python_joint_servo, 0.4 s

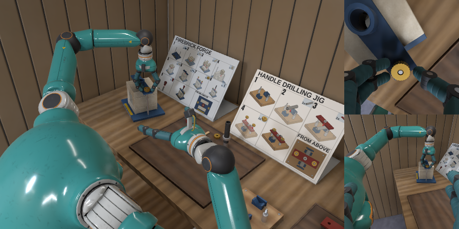R joints 54 64 20 139 128 -57 82, 301 -92 362, 1 99 -14, 100 -2 -1, 126, tips 0 -75 146, 12 74 147, -12 74 147. L joints 134 94 -106 94 -71 87 -21, 501 412 160, 1 0 -100, 70 -71 1, 32, tips 0 25 146, 12 -24 146, -12 -24 146. Torso joints 400. Base. Camera -75 -728 895, 43 70 -57, 85 -53 0
right.servo_j([0.939, 1.122, 0.342, 2.429, 2.239, -1.000, 1.427])
right.gripper.move(0.126)
right.move_thumb(0.000, -0.075, 0.146)
right.move_index(0.012, 0.074, 0.147)
right.move_middle(-0.012, 0.074, 0.147)
left.servo_j([2.337, 1.641, -1.845, 1.640, -1.240, 1.519, -0.373])
left.gripper.move(0.032)
left.move_thumb(0.000, 0.025, 0.146)
left.move_index(0.012, -0.024, 0.146)
left.move_middle(-0.012, -0.024, 0.146)
torso.move(0.400)
base.move(0.000, 0.000, 0.000)

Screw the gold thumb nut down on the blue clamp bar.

right.servo_j([0.939, 1.123, 0.341, 2.429, 2.238, -0.999, 1.428])
left.servo_j([2.367, 1.638, -1.885, 1.634, -1.229, 1.510, 0.486])
